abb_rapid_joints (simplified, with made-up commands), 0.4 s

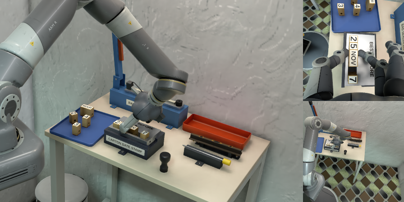R joints -25 53 -41 103 -84 -89 134, 570 102 88, -12 57 -81, 95 30 8, 24, tips 0 -25 175, 30 95 177, 0 22 178, -30 95 176. Torso joints 864. Base. Camera -291 -956 903, 59 66 -46, 76 -64 7
MoveAbsJ [-25.0,52.9,-40.6,102.8,-83.8,-89.0,133.6], v10, fine, tool0;
g_MoveTo 23.5;
Set_thumb [0.0,-24.7,175.5];
Set_index [30.3,94.8,176.5];
Set_middle [0.0,22.1,177.9];
Set_ring [-30.3,95.0,176.3];
Set_torso [864.1];
Set_base [0.0,0.0,0.0];

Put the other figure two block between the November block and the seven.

MoveAbsJ [-27.8,49.2,-41.7,105.2,-84.6,-88.5,136.6], v80, fine, tool0;
g_MoveTo 29.3;
Set_thumb [0.0,-27.2,175.4];
Set_index [30.3,108.3,169.5];
Set_middle [0.0,25.4,177.7];
Set_ring [-30.3,108.5,169.3];
